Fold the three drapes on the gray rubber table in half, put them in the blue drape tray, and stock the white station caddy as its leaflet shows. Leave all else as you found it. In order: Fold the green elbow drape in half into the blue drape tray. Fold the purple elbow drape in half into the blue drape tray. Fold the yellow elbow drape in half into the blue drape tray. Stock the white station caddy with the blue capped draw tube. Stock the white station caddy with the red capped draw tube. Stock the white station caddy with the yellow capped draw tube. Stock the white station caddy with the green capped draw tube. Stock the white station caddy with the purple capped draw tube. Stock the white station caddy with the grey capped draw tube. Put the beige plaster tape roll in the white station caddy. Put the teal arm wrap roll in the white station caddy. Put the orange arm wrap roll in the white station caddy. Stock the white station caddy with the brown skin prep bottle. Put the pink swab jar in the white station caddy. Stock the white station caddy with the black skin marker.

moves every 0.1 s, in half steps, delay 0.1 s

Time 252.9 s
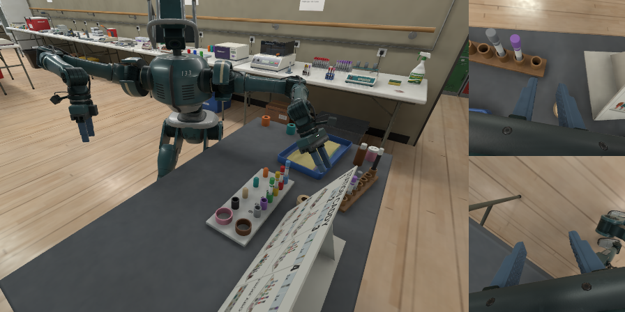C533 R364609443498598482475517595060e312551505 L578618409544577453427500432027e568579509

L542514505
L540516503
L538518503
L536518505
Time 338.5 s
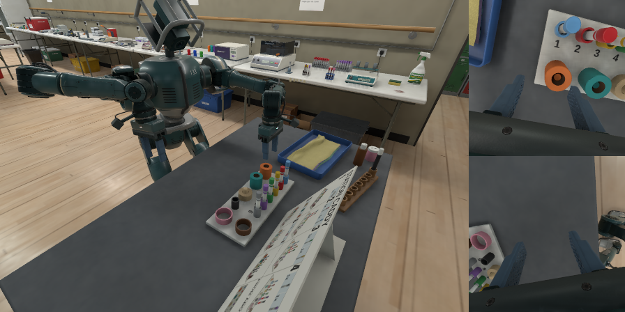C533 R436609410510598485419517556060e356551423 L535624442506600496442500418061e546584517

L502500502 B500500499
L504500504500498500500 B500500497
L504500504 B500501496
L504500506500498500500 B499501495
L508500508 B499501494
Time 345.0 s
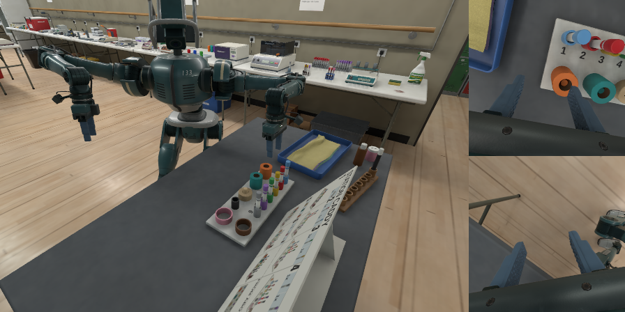C533 R365609444498598482474517595060e313551506 L541623445508600495443500418061e569577514

L561490526496496496500
L563490524496496496500
L565492524498498496500
L569496524498498494500
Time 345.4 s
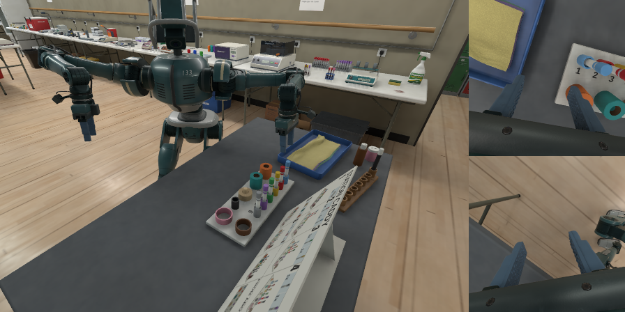C533 R365609444498598482474517595060e313551506 L554621450510599493445500417061e570573525

L571498524496496494500
L579496526
L587496527498498496500
L593498525496498494500e495494534
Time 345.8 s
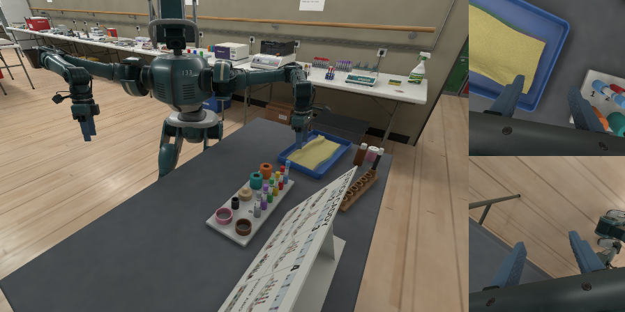C533 R365609444498598482474517595060e313551506 L571620455514599491446500416061e569570535

L595498525496496494500e495498528
L599496525498496494500e498498516
L599496525498496494500e498498514
L597498523
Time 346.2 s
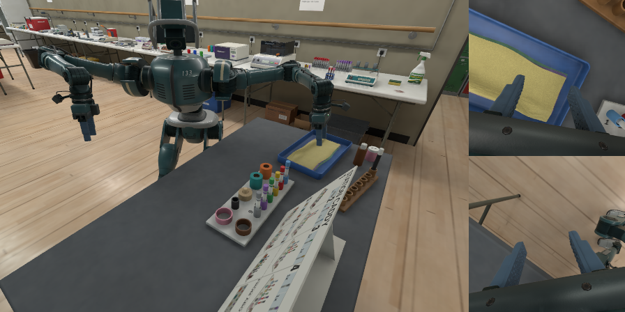C533 R365609444498598482474517595060e313551506 L593620461518598489449500414061e568569540

L593498523498498496500
L585498519498498494500
L578500516498498494500
L568500510498498496500
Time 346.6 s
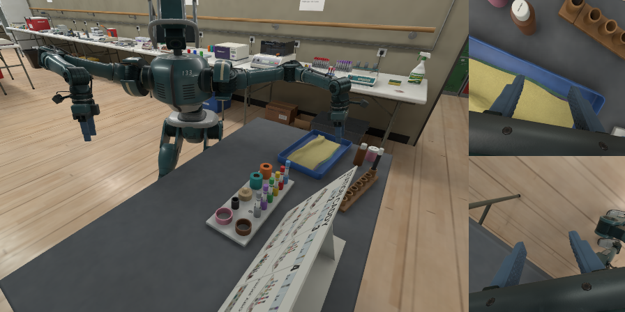C533 R365609444498598482474517595060e313551506 L611619465520597488450500414061e568569540

L560500508498498496500
L550502503
L546504501500498498500
L542510499500498498500
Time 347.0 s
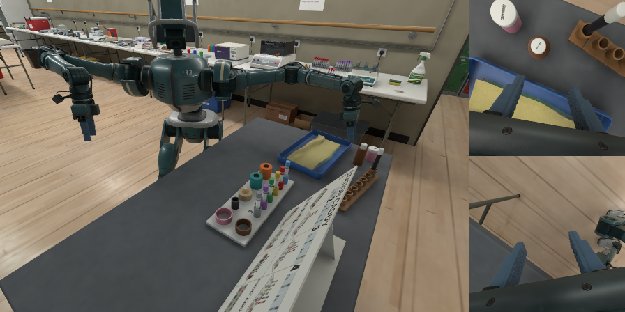C533 R365609444498598482474517595060e313551506 L626620466522597487451500413061e569570536

L538514499498498498500
L534514499498498498500
L530512499500498498500
L522510501
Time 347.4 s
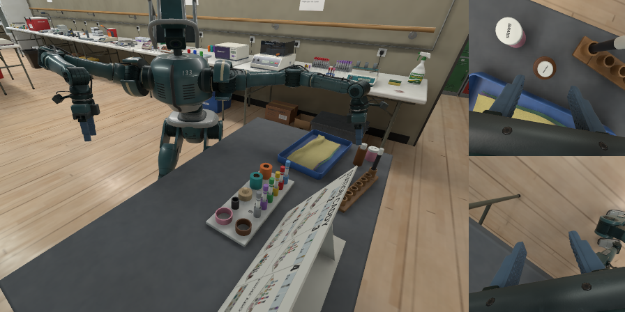C533 R365609444498598482474517595060e313551506 L634623466524596487452500412061e570572530

L512506500
L506504500
hold
L500500500
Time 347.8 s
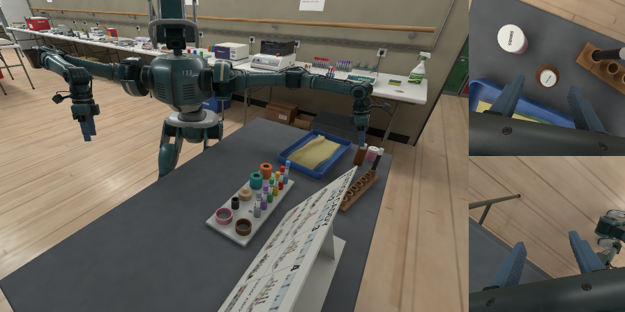C533 R365609444498598482474517595060e313551506 L636624466524596487452500412061e570573526

hold
L500500500
L502506498
L502514498
L504522498
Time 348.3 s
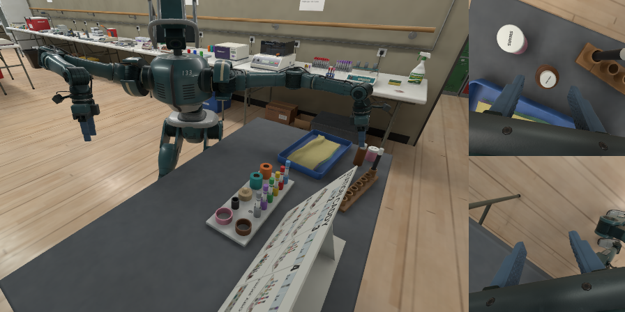C533 R365609444498598482474517595060e313551506 L637625466524596487453500412061e570573526

L508530496500500498497
L508536494
L508540494
L508538496
